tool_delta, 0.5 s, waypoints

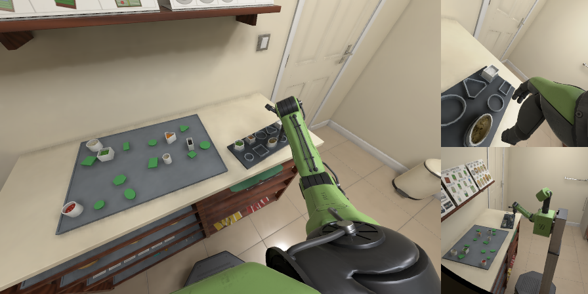R 322 494 523, 3 100 -3, 82 -1 57, 68, tips 15 5 124, 24 88 125, 7 88 126, -10 40 66. Base. Head -18 48. Camera 592, 0 74 67, 100 0 0

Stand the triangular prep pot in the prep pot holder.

R500501501500500500501t500499500i500500500m500500500r500500500 B502500521 E501500
